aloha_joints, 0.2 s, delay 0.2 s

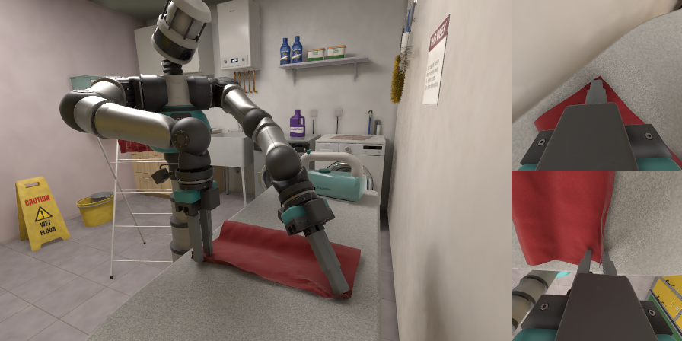R joints 80 16 -94 64 -96 79 -170, 501 -55 898, 1 1 -100, 62 -79 0, 20. L joints 66 4 -63 28 34 -43 35, 699 114 895, 67 4 -74, 5 -100 -1, 0. Torso joints 288. Camera 959 -147 1174, -88 41 -24, 43 90 -3
[1.160, 0.078, -1.101, 0.490, 0.596, -0.754, 0.616, 0.00, 1.396, 0.285, -1.643, 1.109, -1.669, 1.377, -2.968, 0.25, 0.288]

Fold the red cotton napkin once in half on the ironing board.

[1.160, 0.071, -1.099, 0.471, 0.602, -0.746, 0.608, 0.00, 1.396, 0.276, -1.643, 1.092, -1.664, 1.385, -2.977, 0.00, 0.288]
